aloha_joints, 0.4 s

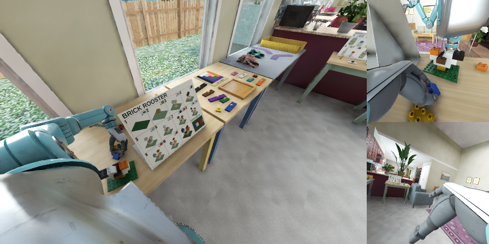R joints 31 12 13 128 -6 -78 41, 571 -393 313, 70 1 -71, 51 -70 50, 72, tips 15 -12 123, 16 105 124, 6 43 75. L joints 8 65 -14 55 110 -105 -89, 212 508 18, -60 -23 -77, -35 94 0, 17, tips 15 -24 125, 15 -68 126, 7 -44 74. Torso joints 252. Base. Head 36 46. Camera 156 47 585, 56 41 -72, 59 -81 0
[0.134, 1.129, -0.250, 0.953, 1.913, -1.825, -1.554, 0.18, 0.015, -0.024, 0.125, 0.015, -0.068, 0.126, 0.007, -0.044, 0.074, 0.537, 0.218, 0.233, 2.232, -0.109, -1.353, 0.715, 0.75, 0.015, -0.012, 0.123, 0.016, 0.105, 0.124, 0.006, 0.043, 0.075, 0.252, 0.000, 0.000, 0.000, 0.629, 0.805]

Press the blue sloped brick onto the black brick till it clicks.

[0.107, 1.149, -0.232, 0.983, 1.933, -1.823, -1.540, 0.01, 0.016, -0.043, 0.120, 0.017, -0.049, 0.120, 0.007, -0.044, 0.071, 0.537, 0.218, 0.233, 2.232, -0.109, -1.353, 0.715, 0.75, 0.015, -0.012, 0.123, 0.017, 0.106, 0.124, 0.006, 0.043, 0.075, 0.252, 0.000, 0.000, 0.000, 0.629, 0.805]
